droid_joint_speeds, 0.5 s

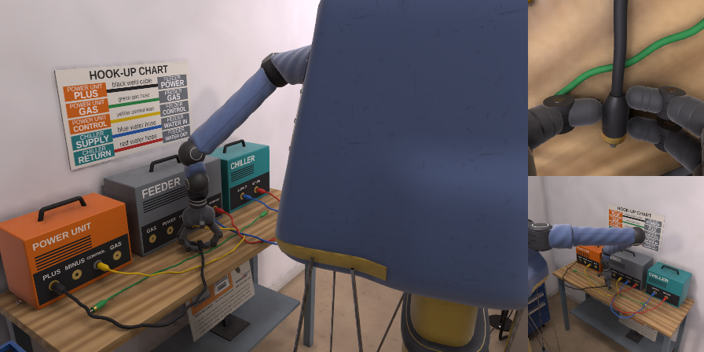R joints 84 50 -123 105 -56 -20 108, 651 -374 4, 7 -10 -99, 82 57 1, 20, tips 0 -23 159, 15 18 160, -15 21 160. Torso joints 870. Base. Camera -77 784 719, 36 -88 -31, -93 -38 -1

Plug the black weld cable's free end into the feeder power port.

[0.04, 0.02, 0.01, 0.04, -0.04, 0.01, 0.01, 0.99, 0.000, 0.029, -0.015, 0.000, -0.018, -0.012, 0.000, -0.024, -0.011, 0.000, 0.000, 0.000, 0.000]
